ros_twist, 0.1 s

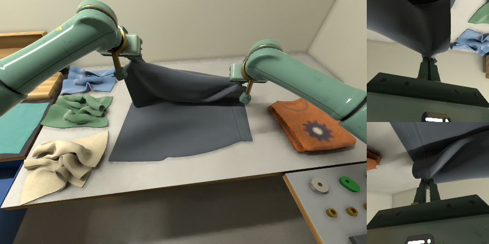R 710 -144 937, 67 2 -74, -3 100 0, 10. L 687 227 1022, 72 2 -69, -3 100 0, 3. Base. Head 6 49. Camera 171 8 1306, 66 6 -75, 10 -100 0

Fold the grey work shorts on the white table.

right_twist: {linear: {x: -0.083, y: -0.013, z: -0.032}, angular: {x: 0.01, y: -0.11, z: -0.01}}
right_gripper: {position: 0.005}
left_twist: {linear: {x: -0.139, y: 0.002, z: -0.068}, angular: {x: -0.07, y: -0.07, z: 0.00}}
left_gripper: {position: 0.000}
cmd_vel: {linear: {x: 0.000, y: 0.000}, angular: {z: 0.00}}
head: {pan: 0.00, tilt: 0.00}
